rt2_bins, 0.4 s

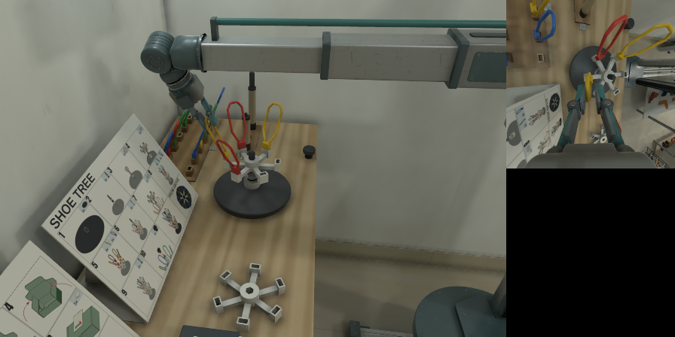R 900 -58 241, -36 -28 -89, -92 -4 38, 15. Base. Camera 652 834 749, 12 -80 -59, -99 -14 -1

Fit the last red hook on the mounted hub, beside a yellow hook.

0 129 129 130 128 128 128 191 128 128 128
